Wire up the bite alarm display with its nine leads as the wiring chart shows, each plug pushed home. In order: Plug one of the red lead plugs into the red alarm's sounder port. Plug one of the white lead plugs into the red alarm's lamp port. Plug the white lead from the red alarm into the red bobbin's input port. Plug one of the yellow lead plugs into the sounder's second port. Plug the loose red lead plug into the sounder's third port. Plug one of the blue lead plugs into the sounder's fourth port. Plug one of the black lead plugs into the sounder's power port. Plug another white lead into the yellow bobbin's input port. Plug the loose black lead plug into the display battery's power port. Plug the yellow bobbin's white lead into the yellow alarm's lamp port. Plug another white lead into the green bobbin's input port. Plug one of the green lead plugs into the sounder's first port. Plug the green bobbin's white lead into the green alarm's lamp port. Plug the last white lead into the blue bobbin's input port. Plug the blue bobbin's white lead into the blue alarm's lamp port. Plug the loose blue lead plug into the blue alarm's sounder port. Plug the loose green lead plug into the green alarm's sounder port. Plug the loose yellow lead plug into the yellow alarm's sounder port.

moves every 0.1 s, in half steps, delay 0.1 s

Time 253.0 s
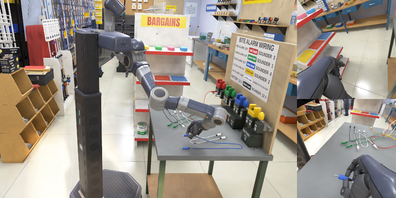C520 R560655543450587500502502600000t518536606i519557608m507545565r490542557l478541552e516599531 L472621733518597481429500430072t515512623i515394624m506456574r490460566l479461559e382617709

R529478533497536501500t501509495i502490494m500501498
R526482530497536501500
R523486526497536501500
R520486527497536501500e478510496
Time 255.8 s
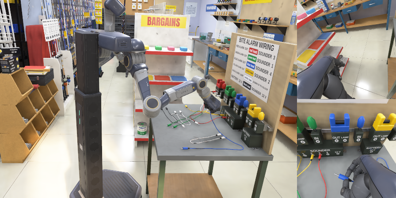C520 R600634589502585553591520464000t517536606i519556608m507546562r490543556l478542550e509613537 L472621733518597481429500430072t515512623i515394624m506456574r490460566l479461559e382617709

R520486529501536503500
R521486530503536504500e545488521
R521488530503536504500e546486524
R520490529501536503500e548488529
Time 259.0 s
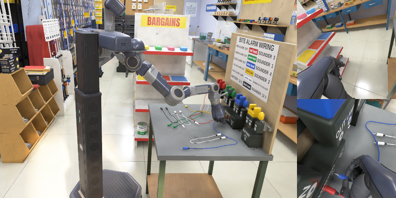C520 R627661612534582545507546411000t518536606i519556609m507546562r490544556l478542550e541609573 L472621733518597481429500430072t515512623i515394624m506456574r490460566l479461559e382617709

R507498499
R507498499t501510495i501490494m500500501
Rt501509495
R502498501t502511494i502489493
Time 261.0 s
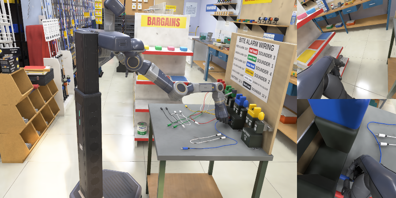C520 R633661612533584543501545411000t516537606i518557609m507546563r490544556l478542550e545604580 L472621733518597481429500430072t515512623i515394624m506456574r490460566l479461559e382617709

R516496499
R518496500
R518496500
R519496498
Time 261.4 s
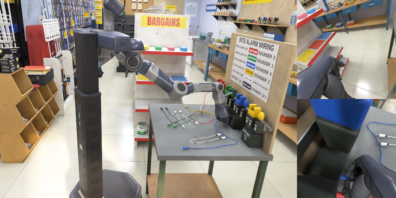C520 R633661612533584543501545411000t515537606i518557609m507546563r490544556l478542550e546603580 L472621733518597481429500430072t515512623i515394624m506456574r490460566l479461559e382617709

R519496498
R519496498
hold
R516496499
R509496500
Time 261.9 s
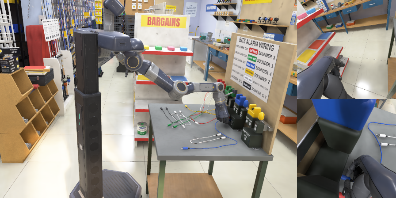C520 R633661612533584543501545411000t514537606i518557609m507546563r490544556l478542550e546603581 L472621733519596481429500430072t515512623i515394624m506456574r490460566l479461559e382617709

R501498498
R498498499
hold
hold
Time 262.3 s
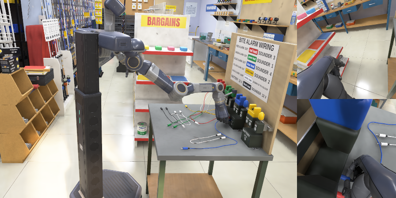C520 R633661612534584543502545411000t515537606i518557609m507546563r490544556l478542550e545604579 L472621733518597481429500430072t515512623i515394624m506456574r490460566l479461559e382617709

Rt504515491i503485490
Rt501505497i501494497
Rt500499500i500501500
R500498500t500498500i500502500
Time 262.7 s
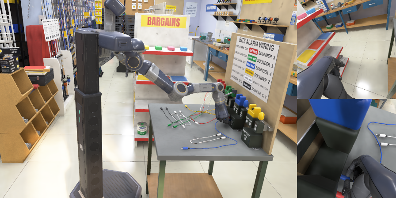C520 R633661612534584543502545411000t515537606i519557609m507546563r490544556l478542550e545604579 L472621733518597481429500430072t515512623i515394624m506456574r490460566l479461559e382617709

Rt500496502i500503500
R498500499t500495502i499504500
R496496498t501495500i499506499m500499505r500498503l501498502
R493490497t502498499i499504499m500498507r500499503l501498505
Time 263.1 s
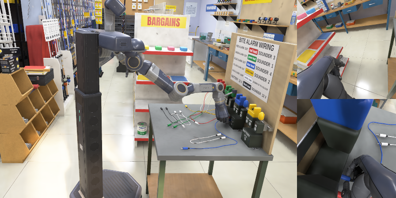C520 R633661612534583543502545411007t515532607i518561609m507546563r490544556l478542550e545604579 L472621733518597481429500430072t515512623i515394624m506456574r490460566l479461559e382617709

R486482498t502499499m500498507r500499505l501497505
R478474499t502500500m500500506r500499503l500499505
R469464496i500499500m500500504r500497504
R460452497m500500503r500499505l500501503e488508468
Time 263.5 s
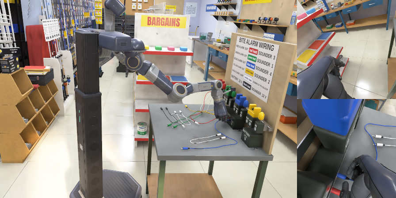C520 R630656612534584543502545411009t517530606i518564608m507544572r490541561l478539556e544605577 L472621733518597481429500430072t515512623i515394624m506456574r490460566l479461559e382617709

R451440497r500499503l501500502e489504466
R446432497r500500502e488504470
R444428496r500500501l500500501e491502476
R447426495l500500501e496498480
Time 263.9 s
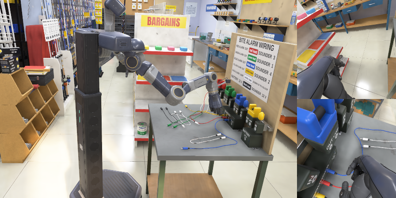C520 R619643611534583543502545411008t517530606i518564608m507543574r490540565l479539559e541607570 L472621733518597481429500430072t515512623i515394624m506456574r490460566l479461559e382617709

R453432496e500494487
R460442497e502492490
R470458499e503492493
R480472500
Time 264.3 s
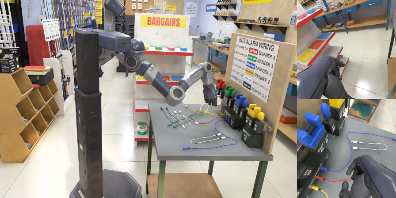C520 R610630611534583543502545411008t517530606i518564608m507543574r490540566l479539560e540607566 L472621733518597481429500430072t515512623i515394624m506456574r490460566l479461559e382617709

R490486498
hold
hold
B499499501
B495495508
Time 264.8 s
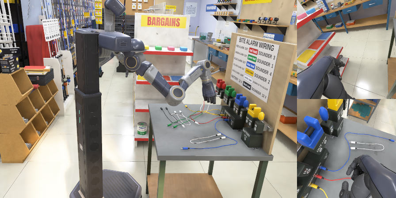C520 R608627610534584543502545411008t517530606i518564608m507543574r490540566l479539560e540606565 L472621733518597481429500430072t515512623i515394624m506456574r490460566l479461559e382617709

R498498499 B487487521
B479478535
B471470548
B465463558
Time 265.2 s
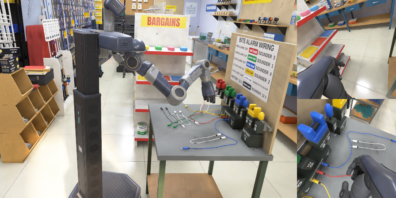C520 R607627615531584545507545411008t517530606i518564608m507543574r490540566l479539560e542606564 L464621728519596482433499425072t515512623i515394624m506456574r490460566l479461559e375617698

B461457566
B459455570
B459455570
B461457567
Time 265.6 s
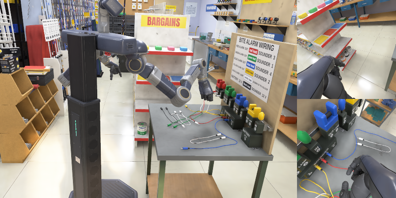C520 R602626622522583551525545414008t517530606i518564608m507543574r490540566l479539560e549606561 L440621706523597487449500414072t515512623i515394624m506456574r490460566l479461559e358617660

B464460561
B469467552
B476475541
B484483528
